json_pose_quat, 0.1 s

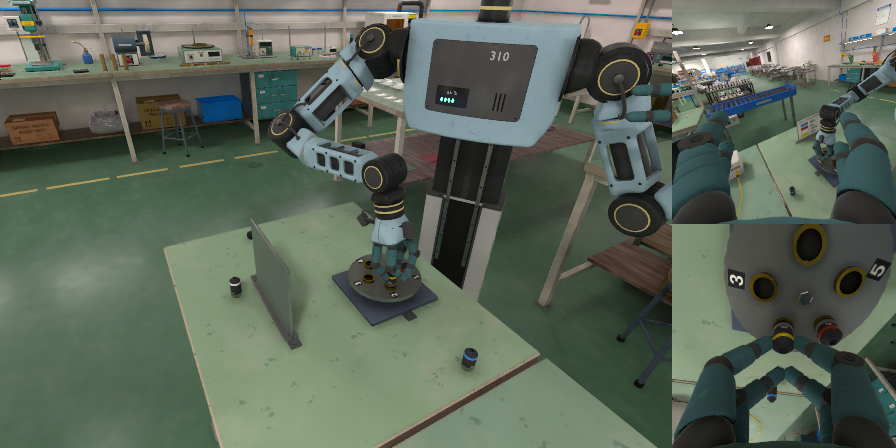R 338 -47 89, 7 25 -96, -95 31 1, 18, tips 19 -18 131, 19 17 131, -19 7 127, -19 -6 127. L 309 289 476, 49 -87 -7, -87 -47 -16, 112, tips 19 66 131, 19 -66 131, -19 -66 131, -19 66 131. Base. Camera 975 134 596, -76 -40 -51, -47 88 2
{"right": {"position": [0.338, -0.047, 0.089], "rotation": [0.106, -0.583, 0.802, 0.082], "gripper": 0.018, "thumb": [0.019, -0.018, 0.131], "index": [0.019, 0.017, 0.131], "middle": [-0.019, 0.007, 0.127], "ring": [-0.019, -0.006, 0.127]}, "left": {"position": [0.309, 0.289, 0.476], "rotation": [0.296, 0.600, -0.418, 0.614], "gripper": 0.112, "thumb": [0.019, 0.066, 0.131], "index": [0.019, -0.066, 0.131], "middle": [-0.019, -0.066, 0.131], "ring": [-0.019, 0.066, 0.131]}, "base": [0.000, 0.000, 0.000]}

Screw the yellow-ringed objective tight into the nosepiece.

{"right": {"position": [0.346, -0.051, 0.090], "rotation": [0.131, -0.317, 0.938, 0.045], "gripper": 0.003, "thumb": [0.019, -0.007, 0.127], "index": [0.019, 0.001, 0.125], "middle": [-0.019, 0.002, 0.124], "ring": [-0.019, -0.001, 0.125]}, "left": {"position": [0.309, 0.290, 0.476]}}
